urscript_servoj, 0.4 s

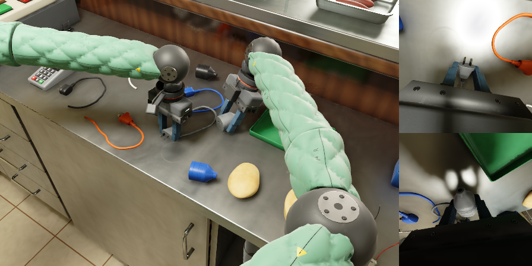R joints 88 17 -95 56 -65 93 -111, 940 -28 19, -37 22 -90, -50 -87 0, 41. L joints 90 31 -97 91 -86 87 -126, 828 84 14, -10 2 -99, 10 100 1, 35. Torso joints 642. Camera 321 -343 698, 58 38 -72, 55 -84 0
servoj([1.5339, 0.2930, -1.6575, 0.9860, -1.1370, 1.6167, -1.9363]) # right
rq_move(160) # right
servoj([1.5756, 0.5404, -1.6899, 1.5826, -1.4995, 1.5133, -2.2019]) # left
rq_move(174) # left
set_torso([0.642])

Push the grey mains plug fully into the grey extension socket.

servoj([1.5448, 0.2994, -1.6510, 0.9995, -1.1346, 1.6194, -1.9280]) # right
rq_move(182) # right
servoj([1.5926, 0.5446, -1.6794, 1.5904, -1.4858, 1.5320, -2.1984]) # left
rq_move(197) # left
